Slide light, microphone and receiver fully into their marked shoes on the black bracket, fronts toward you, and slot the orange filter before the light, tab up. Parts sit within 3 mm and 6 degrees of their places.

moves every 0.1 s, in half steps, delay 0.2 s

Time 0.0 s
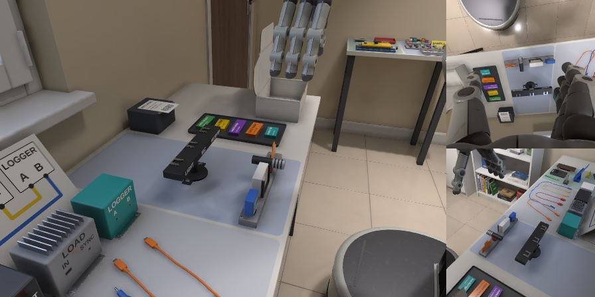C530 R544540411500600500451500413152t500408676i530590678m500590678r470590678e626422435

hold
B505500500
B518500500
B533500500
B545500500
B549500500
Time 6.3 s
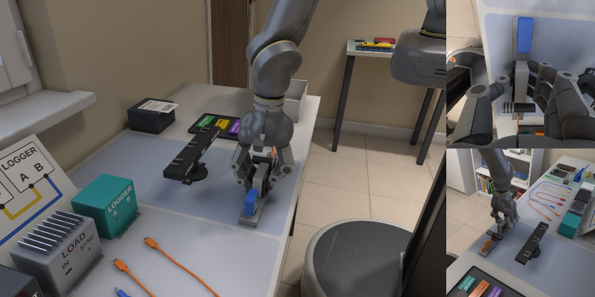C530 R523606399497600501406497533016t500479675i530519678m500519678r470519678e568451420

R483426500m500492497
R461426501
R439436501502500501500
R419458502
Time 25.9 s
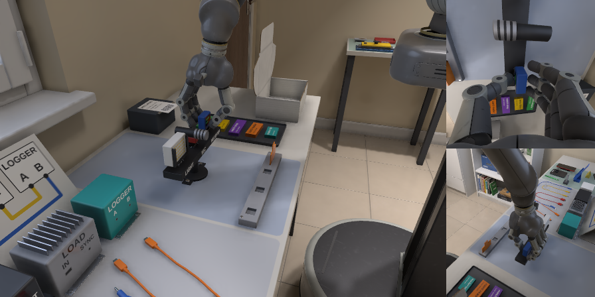C530 R489587443484599505407483533031t500472676i530524678m500526678r470523678e567446444

R543458485
R567486479i500501500r500501500
R583512477499500497500
R593528479498502495500
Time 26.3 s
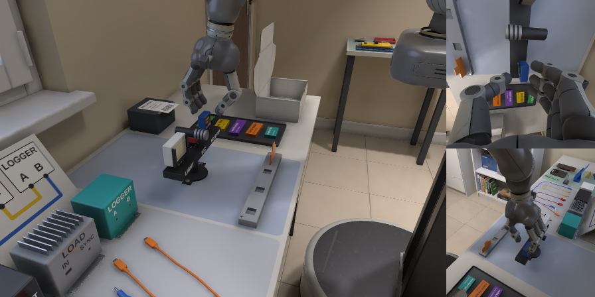C530 R494577441484599505407483533036t500469676i530528678m500528678r470528678e574439444

R594538482
R592544486500500496500
R590544485499500493500
R583542486
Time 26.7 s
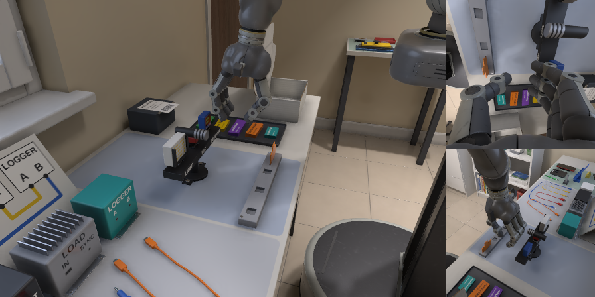C530 R514582436486599504407485533036t500469676i530528678m500528678r470528678e581434441

R570538487499502497500
R549528490499502497500
R526518493
R510508497
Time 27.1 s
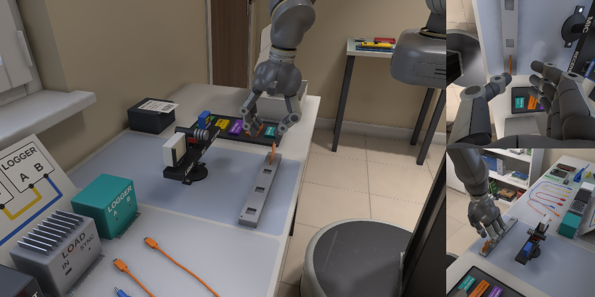C530 R532592433488599504407488534036t500469676i530528678m500528678r470528678e582434437

hold
hold
hold
R498514499501498498500t500505500i500495500m500495500r500496500
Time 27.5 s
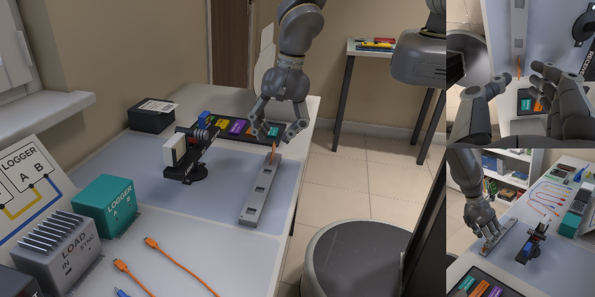C530 R535594432489599503407489535036t500469676i530528678m500528678r470528678e581434436

R498530499
R497534501t500505500i500495500m500495500r500496500
R499528502t500505500i500496500m500495500r500496500
R502516501i500497500r500496500
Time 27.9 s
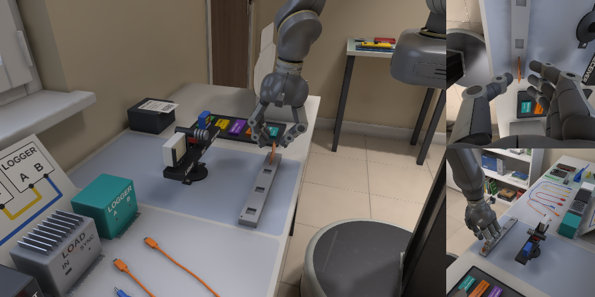C530 R535598432490599504406490534028t500473676i530524678m500524678r470525678e578437435

Rt500502499m500499499r500499500
Rt500507498i500496499m500497499r500497499
Rt500501500i500499500m500499500r500500501
Rt500508501i500499500m500492500r500499500
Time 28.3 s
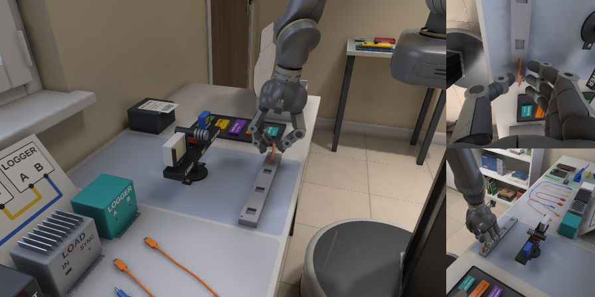C530 R535601432490599504406489534020t500477675i530521678m500521677r470522678e575439434

Rt500510500m500492500
Rm500491500
Rm500493499
Rm500496499
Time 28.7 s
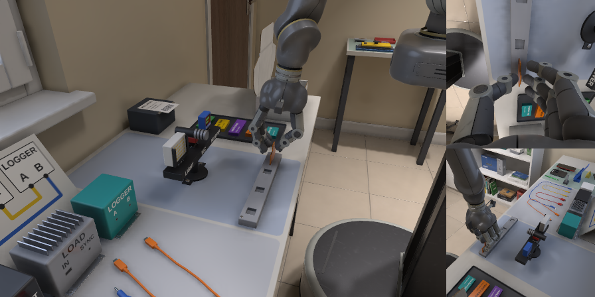C530 R535601432490599504406489534005t500485675i530520678m500514678r470521678e575439434

Rt500503500m500494498
Rt500504499m500492497
Rt500505499m500490496
Rt500506498m500489495
Rt500507497m500488495
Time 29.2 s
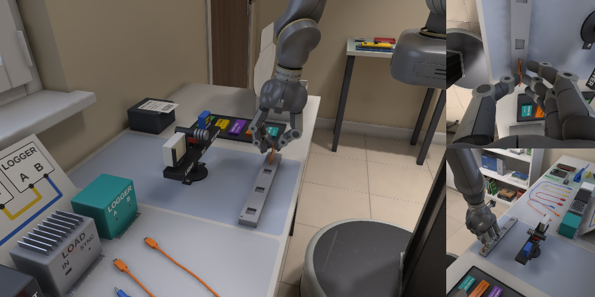C530 R535601432490599504406489534000t500488676i530520678m500510677r470521678e575439434

Rt500508497m500486494
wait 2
R500480500
R500458500
R500432500
R500412500
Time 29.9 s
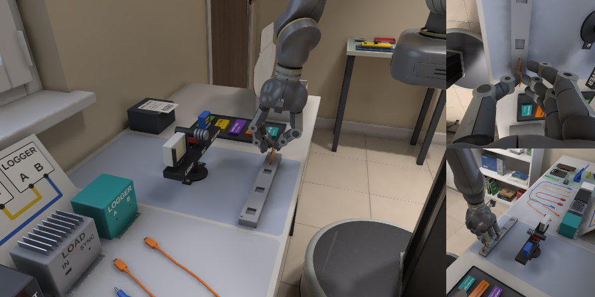C530 R535600432490599504406489534000t500489676i530520678m500510677r470521678e576438434

R496400498
R493398497501500498500
R477406487
R457416474
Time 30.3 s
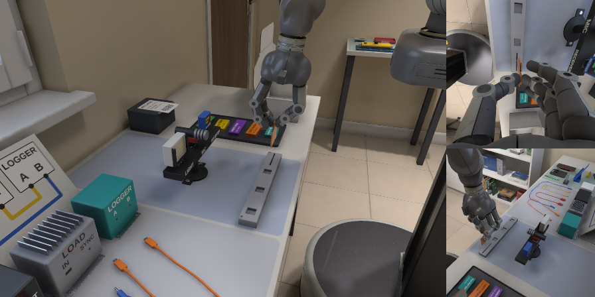C530 R535581432489599503407489534000t500489676i530520678m500510677r470521678e591427439

R436438461503500497500
R420462453505500498500e463518485
R412484445505500498500e444530479
R410496446e437538470
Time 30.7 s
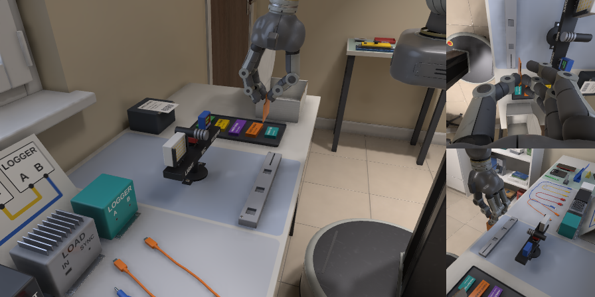C530 R526563427490599505406489533000t500489676i530520678m500510677r470521678e599423440

R412500445503498499500e438544466
R412500445504498500500
R412500445504500500500
R413500448504500502500
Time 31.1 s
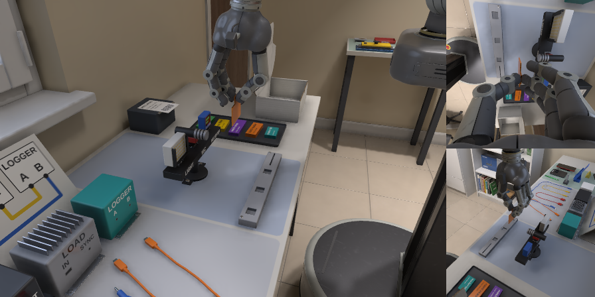C530 R507561415492599508406490533000t500489676i530520678m500510677r470521678e586431434

R416502453504500502500
R422504458
R440506473502498501500
R458508492
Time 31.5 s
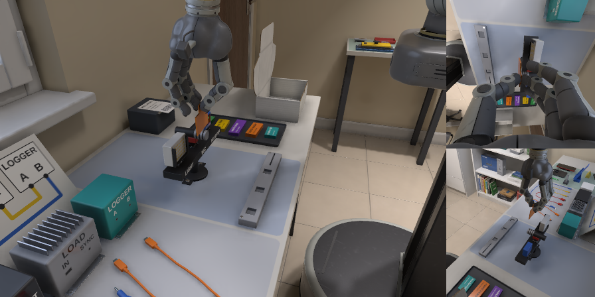C530 R488561404493599511406490533000t500489676i530520678m500510677r470521678e573444426

R480504501
hold
hold
hold
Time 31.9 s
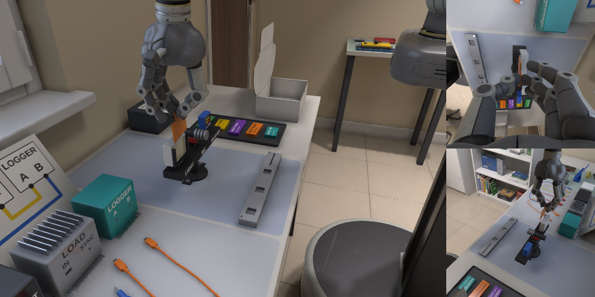C530 R478563400494599512406490532000t500489676i530520678m500510677r470521678e566452423

R500502500
R500504500499500502500
R501508498500500504500
R503510499
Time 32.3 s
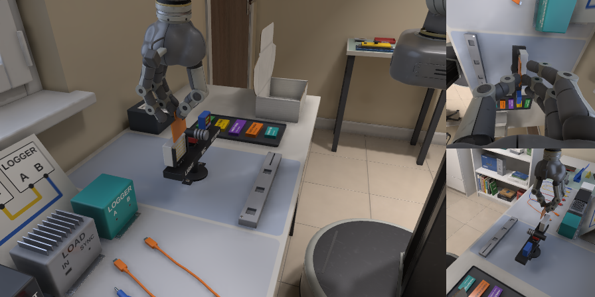C530 R478563400493599512406490532000t500489676i530520678m500510677r470521678e566452423

R502510501
R495508502
R493506501
R497504501
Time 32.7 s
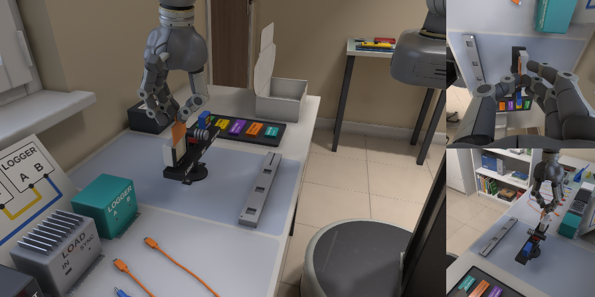C530 R478565400491599512406488532000t500489676i530520678m500510677r470521678e567452422

R499506502
R499506497
R498504495
R500504496
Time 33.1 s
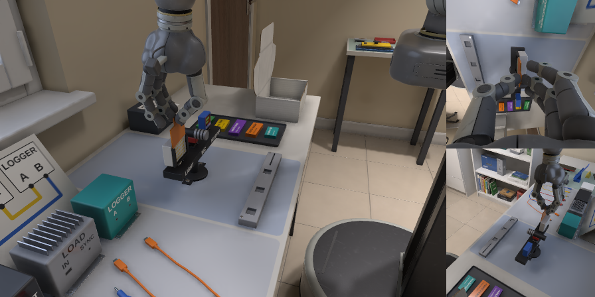C530 R477566400491599512406488532000t500489676i530520678m500510677r470521678e566453422

R501506498
R501508503497500501500
R502510505495502502500
R503508508492502503500
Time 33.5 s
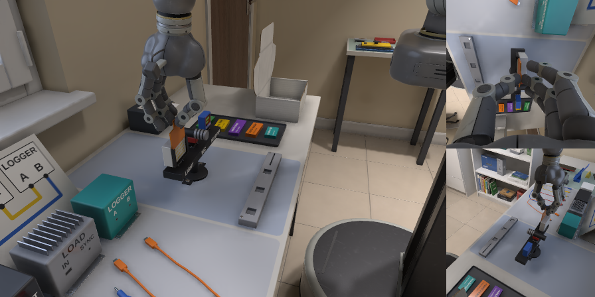C530 R477568399491599512406488532000t500489676i530520678m500510677r470521678e565454422

R503506508490500503500
R503508508492500503500
R502510505494500504500
R503510503495500502500
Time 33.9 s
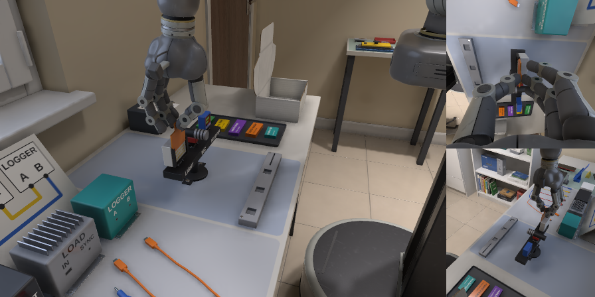C530 R477570401490599507406488533000t500489676i530520678m500510677r470521678e565452425

R501510503
R501512503
R500512500
R500510500
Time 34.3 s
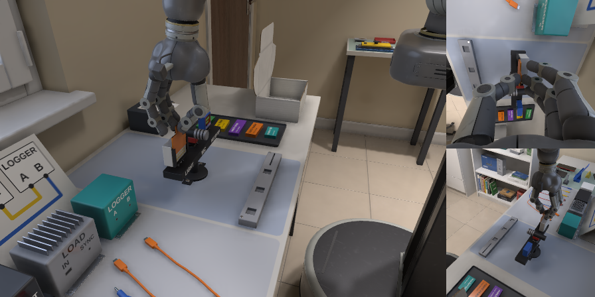C530 R478572401488599504407487533000t500489676i530520678m500510677r470521678e565451427

R500510500
R500512500
R500512500
R500508500
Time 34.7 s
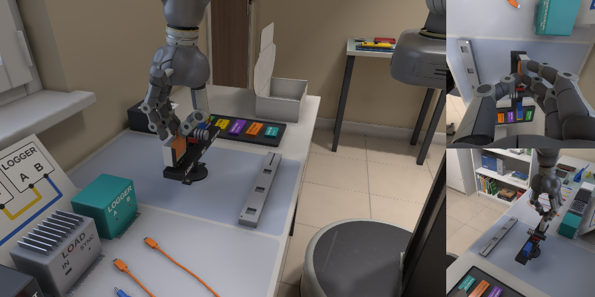C530 R478574401488599504407487533000t500489676i530520678m500510677r470521678e565452427

R502504501
hold
hold
Rt500500499m500499499
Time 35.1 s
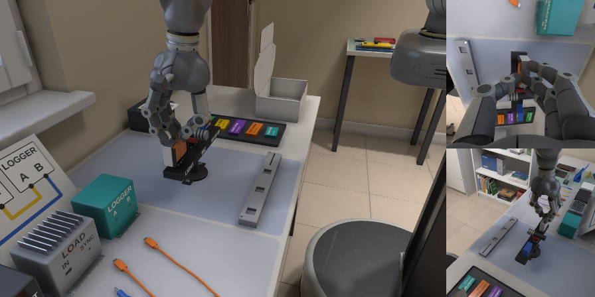C530 R478576401488599504407488533000t500489676i530520678m500510677r470521678e564453426

Rm500499500
R500496500t500501500m500499500
R500494500t500499500i500502500m500501500r500502500
R500490500t500498500i500504500m500502499r500504500
R500478500t500496500i500505500m500503499r500505500
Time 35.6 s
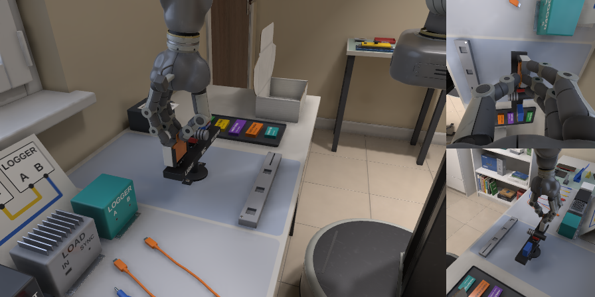C530 R478576401488599504407487533000t500488675i530520678m500511678r470521678e564453426

R502460501t500487500i500509500m500511500r500509500
R512440496t500480500i500516500m500519500r500516500
R527428492t500479500i500515500m500520501r500516500
R548432483i500508500r500509500
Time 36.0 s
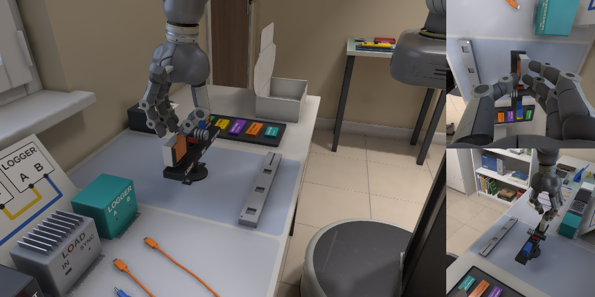C530 R478571401488599504407487533009t500483676i530525678m500515677r470526678e566451427

R561446477i500501500r500501500
R553464481i500498500m500503500r500496500
R535478488501500498500i500498500
R517492496r500497500
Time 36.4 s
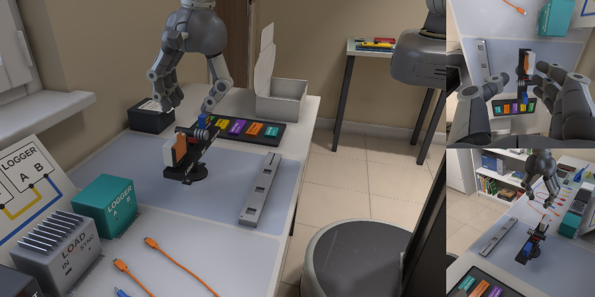C530 R487557398487599504407487533047t500464676i530538678m500534678r470540678e576440428

Ri500499500
R500500500
hold
hold
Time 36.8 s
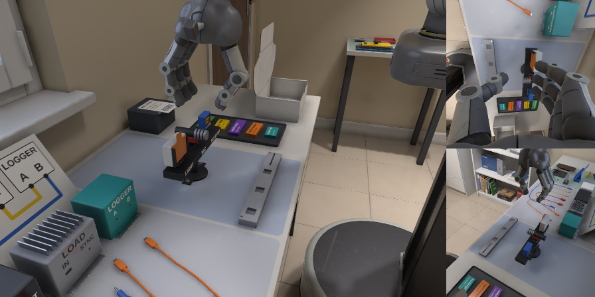C530 R492554396488599504407487533050t500462676i530536678m500535678r470536678e580437427

hold
hold
hold
hold
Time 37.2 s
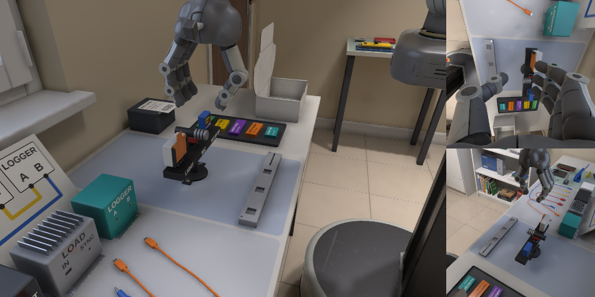C530 R492554396488599504407488533050t500462676i530536678m500535678r470536678e580437427

hold
hold
hold
hold
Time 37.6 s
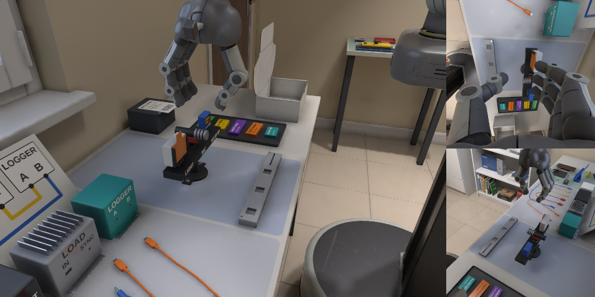C530 R492554396488599504407488533050t500462676i530536678m500535678r470536678e580437427

hold
hold
hold
hold
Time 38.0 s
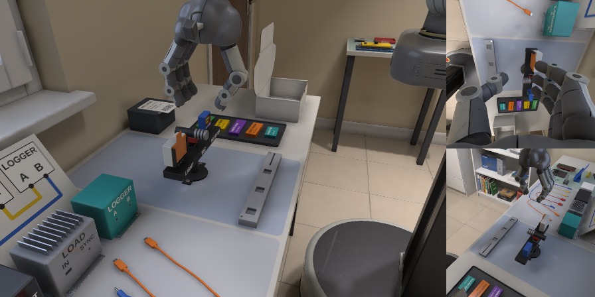C530 R492554396488599504407488533050t500462676i530536678m500535678r470536678e580437427

hold
hold
hold
hold
